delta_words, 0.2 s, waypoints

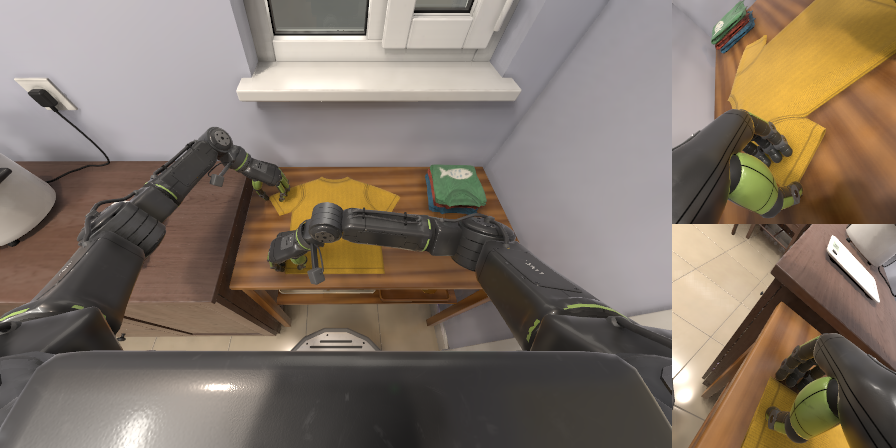R -121 580 233, 1 100 1, -100 1 0, 32, tips 15 23 124, 21 70 126, 4 70 125, -12 71 122, -28 72 109. L -199 575 468, 0 100 0, -100 0 -1, 31, tips 15 -24 124, 21 -69 126, 4 -70 125, -12 -70 122, -28 -73 109. Base. Head 0 57. Camera 595, 0 84 54, 100 0 0

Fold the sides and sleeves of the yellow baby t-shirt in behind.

R down 2 tipaway 0 close 3t501503499i500498499m500499500r500495500l500495500 L down 1 near 1 open 1t500500500i500500500m500500500r500500500l500500500 B500500500 E502500
